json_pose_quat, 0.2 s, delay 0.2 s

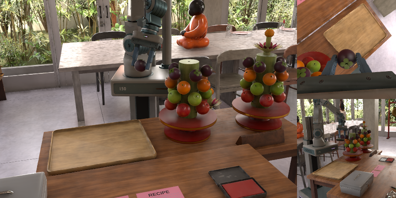R 445 60 313, 29 -26 -92, -28 -94 17, 47. Base. Camera 1507 182 590, -93 -8 -37, -8 100 -2
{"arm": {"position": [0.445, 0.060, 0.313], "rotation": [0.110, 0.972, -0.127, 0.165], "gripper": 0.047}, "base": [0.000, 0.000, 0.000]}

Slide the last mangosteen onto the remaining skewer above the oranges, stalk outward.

{"arm": {"position": [0.381, 0.140, 0.342], "rotation": [0.095, 0.959, -0.128, 0.234], "gripper": 0.042}}
